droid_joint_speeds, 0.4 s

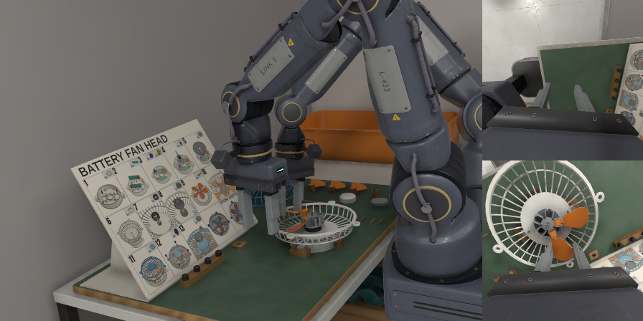R joints -21 43 -1 102 -18 39 54, 452 -29 94, 3 14 -99, 33 93 15, 39. L joints 14 5 13 122 -26 55 -84, 342 260 184, 0 0 -100, 99 -15 0, 47. Torso joints 520. Base. Camera -223 1109 590, 55 -79 -27, -83 -54 -11

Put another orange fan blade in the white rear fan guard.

[0.03, 0.06, 0.09, -0.03, -0.09, 0.02, -0.26, 0.99, 0.00, 0.00, 0.00, 0.00, 0.00, 0.00, 0.00, 0.57, 0.000, 0.000, 0.000, 0.000]
